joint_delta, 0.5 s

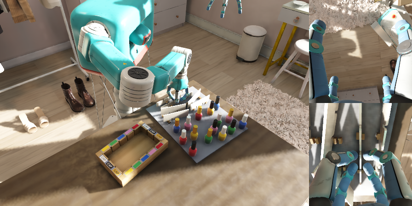R joints 78 58 -78 124 83 -81 -15, 367 -187 35, 0 0 -100, -15 99 0, 18, tips 0 -15 124, 16 0 123, 0 16 123, -16 0 123. L joints 114 57 -82 87 -63 98 -35, 476 194 302, 0 0 -100, 0 -100 0, 126, tips 0 73 123, 73 0 123, 0 -73 123, -73 0 123. Torso joints 375. Base. Camera 518 -907 692, -25 69 -68, 94 33 -1

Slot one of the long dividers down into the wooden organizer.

R493496495498488505502501t500500500i500500500m500500500r500500500 B500500500
